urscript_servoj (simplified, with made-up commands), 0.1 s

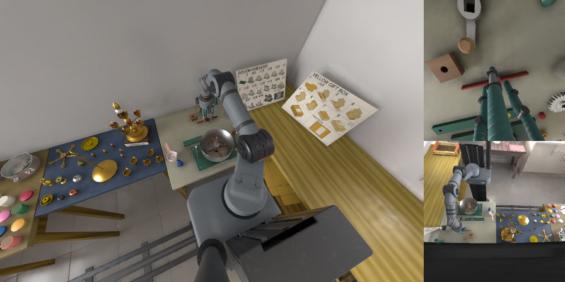R joints 38 -39 70 60 -15 58 -46, 665 -88 24, 0 0 -100, 52 -86 0, 45. Torso joints 802. Base. Head -22 58. Camera 4 143 822, 49 -20 -85, -37 -93 0
servoj([0.6667, -0.6840, 1.2235, 1.0554, -0.2666, 1.0078, -0.7963])
rq_move(166)
set_torso([0.802])
set_base([0.000, 0.000, 0.0000])
set_head([-0.3833, 1.0107])

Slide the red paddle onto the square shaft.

servoj([0.6649, -0.6811, 1.2410, 1.0488, -0.2619, 0.9903, -0.7921])
set_head([-0.3812, 1.0080])
